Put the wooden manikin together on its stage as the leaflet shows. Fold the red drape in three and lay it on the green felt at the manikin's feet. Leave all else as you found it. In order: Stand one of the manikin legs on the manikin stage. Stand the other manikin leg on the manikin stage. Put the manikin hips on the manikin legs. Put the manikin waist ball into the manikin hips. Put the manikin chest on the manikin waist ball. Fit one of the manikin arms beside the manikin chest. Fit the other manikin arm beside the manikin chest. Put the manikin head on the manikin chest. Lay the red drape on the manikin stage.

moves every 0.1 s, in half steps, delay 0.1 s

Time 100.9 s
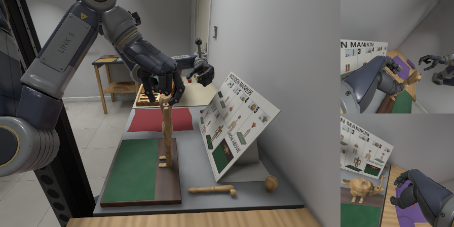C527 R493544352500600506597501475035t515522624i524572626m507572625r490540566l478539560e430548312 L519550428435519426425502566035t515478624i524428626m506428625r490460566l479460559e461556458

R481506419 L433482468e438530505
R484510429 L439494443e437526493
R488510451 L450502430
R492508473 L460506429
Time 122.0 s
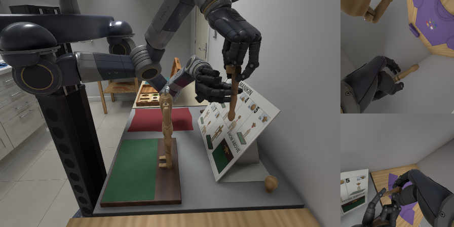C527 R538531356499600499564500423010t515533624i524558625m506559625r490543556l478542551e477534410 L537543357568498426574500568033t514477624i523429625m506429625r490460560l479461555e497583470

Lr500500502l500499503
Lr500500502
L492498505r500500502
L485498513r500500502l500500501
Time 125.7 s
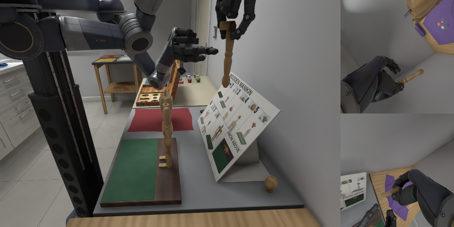C527 R527508361499600499566500425010t515533624i524558625m506559625r490543556l478542551e461510413 L516520371570498428572501570035t514478624i523429625m506429625r490459566l479461560e472566480

B442483518
B444483518
B449485516
B458487514
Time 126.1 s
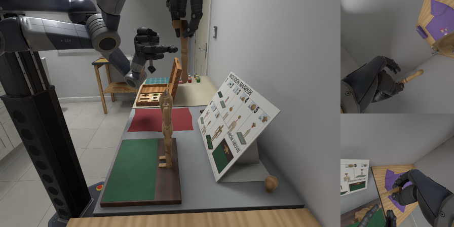C527 R503508367499600499570500428010t515533624i524558625m506559625r490543556l478542551e436510416 L492520377573498432568500573035t514478624i523429625m506429625r490459566l479461560e444566483

B469491510
B482495506
hold
hold
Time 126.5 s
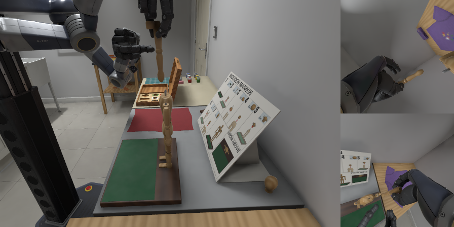C527 R492507370500600499572500430010t515533624i524558625m506559625r490543556l478542551e427510417 L481519380575498434566500575035t514478624i523429625m506429625r490459566l479461560e433566484

hold
Rm500494498
hold
hold
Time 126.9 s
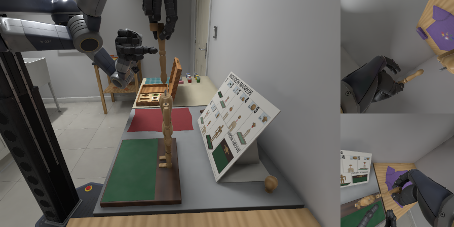C527 R494508370499600499572500430010t515533624i524558625m506559625r490543556l478542551e427510417 L483520380575498434566500575035t514478624i523429625m506429625r490459566l479461560e433566484

hold
Rt501510497i499494498m499496497
hold
hold
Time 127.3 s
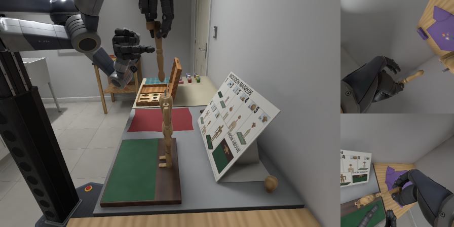C527 R493508370499600499572500430010t515533624i524558625m506559625r490543556l478542551e427510417 L482520380575498434566500575035t514478624i523429625m506429625r490459566l479461560e433566484

R478496504500494500500 L501502512499496508500
R456494508500486500500 L506508528496492518500
R433492518500474498500 L514514549491488531500
R418492531500466498500e460500548 L524520568485482541500
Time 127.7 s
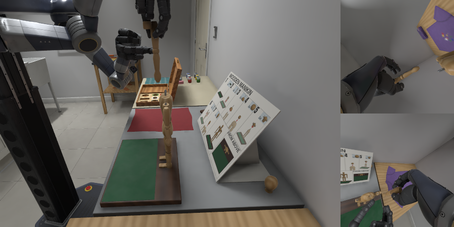C527 R488507371499600499577500436010t515533624i524558625m506559624r490543556l478542551e424512421 L484522384578504437563509578035t514478624i523429625m506428625r490459566l479461560e429569486

R418502545500460500500e439488565 L531524578482478548500
R426514556500458500500t501511497i498493498m500495499e429482568 L533526582480478550500e453524510
R457534562500458500500t501513496m500494498e438500551 L533526582478478550500
R489552563502460500500t501514496i498492497e455522532 L535526579476478550500
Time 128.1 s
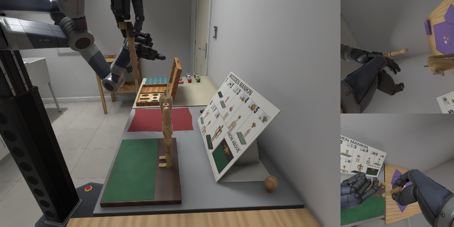C527 R472509382501600499592499462010t515533624i524558626m506559625r490543556l478542551e410511434 L491528402581525448541539582035t514478624i523429625m506428625r490459566l479461560e418575488

R520566552502460500500e475532514 L537528579474478548500
R540576541500460500500e486534505 L537530579472478547500
R549580530500460500500 L535528581470478547500
R554580524502460500500 L535526581470478545500
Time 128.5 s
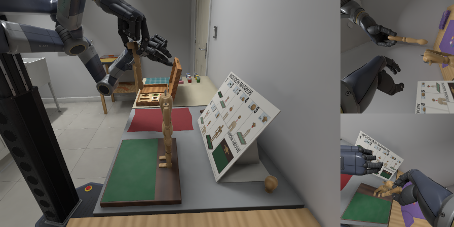C527 R477524393501600500600499492010t515533624i524558625m506559625r490543556l478542551e406518436 L499535420577544453508566575035t514478624i523429625m506428625r490459566l479461560e410578488

R558582517502462498500 L535528581467478541500
R559582511502462498500e530538469 L535528581465478541500
R551576506502468498500e529536467 L533528580465478539500
R538566501502476498500 L530526574467480533500
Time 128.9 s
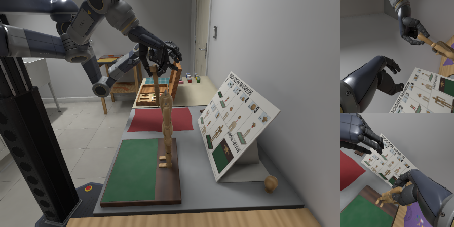C527 R490542397501600501598499521010t515533624i524558625m506559625r490543556l478542551e412526430 L507542439568555452473580554035t514478624i523429625m506428625r490459566l479461560e405580487

R520546500502486498500 L521518554474486524500
R506526499 L511510533485490515500
L503502516493494507500
hold
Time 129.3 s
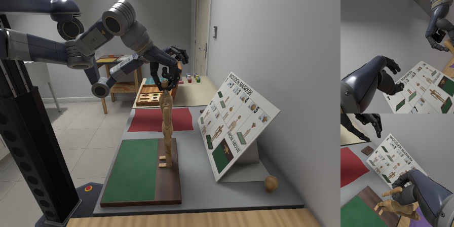C527 R494552398501600502596498530010t515533624i524558625m506559625r490543556l478542551e413529428 L511546450564557449456582536035t514478624i523429625m506428625r490459566l479461560e404580487

hold
hold
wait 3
L496498496
hold
